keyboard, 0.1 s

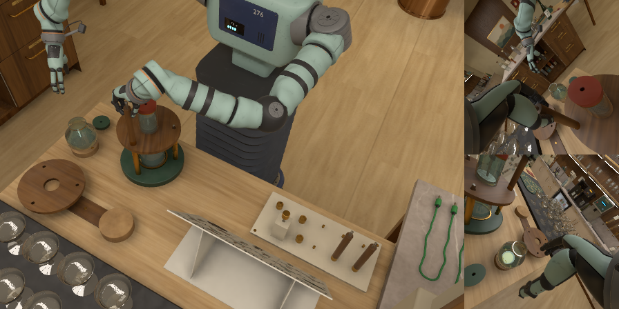R -448 883 938, 0 100 0, 3 0 -100, 75, tips 13 -4 104, 18 83 106, 3 83 105. L -215 806 751, -5 100 1, 88 5 -48, 14, tips 12 -24 105, 17 -50 106, 4 -51 106. Base. Camera 1115, 6 79 61, 100 -8 0

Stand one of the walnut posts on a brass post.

L> s1 z15 thumb 0 2 0
